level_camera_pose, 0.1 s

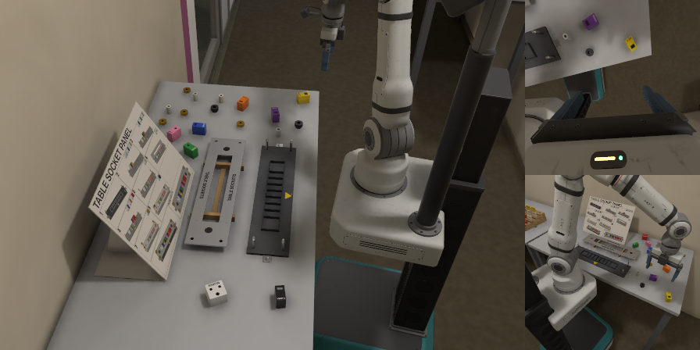R 229 903 1549, 0 100 0, 25 0 97, 110. Base. Camera 1145, 1 68 73, 100 -1 0
R557726637500600500525500597110 B500500500

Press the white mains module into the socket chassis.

R558726637500600500525500597110 B506499526
